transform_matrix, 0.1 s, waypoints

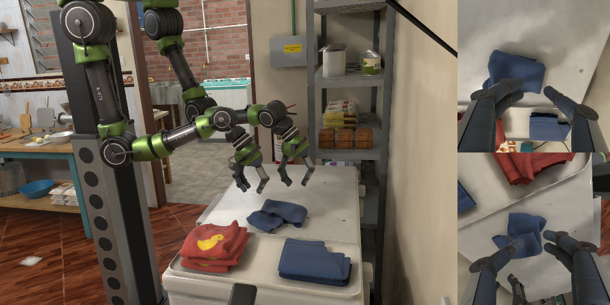R 499 -125 144, 0 16 -99, -95 30 5, 30, tips 0 -24 145, 12 23 146, -12 23 146. L 622 -23 129, 1 -8 -100, 100 -4 2, 31, tips 0 25 146, 12 -24 147, -12 -23 147. Base. Camera 791 -1122 598, -32 90 -30, 95 31 -9
right matrix: -0.302 -0.953 -0.001 0.499 -0.941 0.298 0.158 -0.125 -0.151 0.048 -0.987 0.144; gripper: 0.030; thumb: 0.000 -0.024 0.145; index: 0.012 0.023 0.146; middle: -0.012 0.023 0.146
left matrix: 0.044 0.999 0.013 0.622 0.996 -0.043 -0.084 -0.023 -0.084 0.016 -0.996 0.129; gripper: 0.031; thumb: 0.000 0.025 0.146; index: 0.012 -0.024 0.147; middle: -0.012 -0.023 0.147
base: 0.000 0.000 0.000

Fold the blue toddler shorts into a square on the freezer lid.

right matrix: -0.335 -0.942 -0.003 0.494 -0.931 0.330 0.157 -0.153 -0.147 0.056 -0.988 0.135
left matrix: 0.016 1.000 0.000 0.641 0.994 -0.016 -0.105 -0.072 -0.105 0.002 -0.994 0.083; index: 0.012 -0.023 0.147; middle: -0.012 -0.024 0.147
